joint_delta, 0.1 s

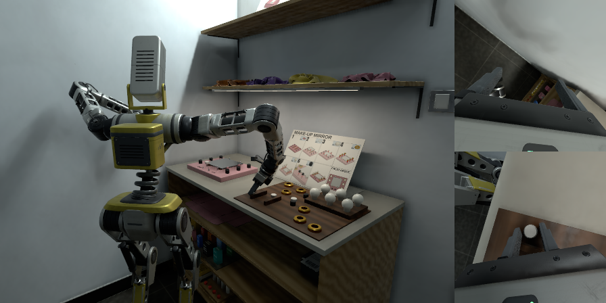R joints 64 121 -106 114 -52 51 -107, 172 -433 26, 16 50 -85, 95 -30 0, 37. L joints 139 44 -144 122 -84 74 -48, 393 286 168, 12 32 -94, 94 -34 0, 110. Torso joints 386. Base. Camera -1018 -482 493, 96 14 -22, 14 -99 -1

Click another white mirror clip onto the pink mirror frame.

R500498501499499503497463
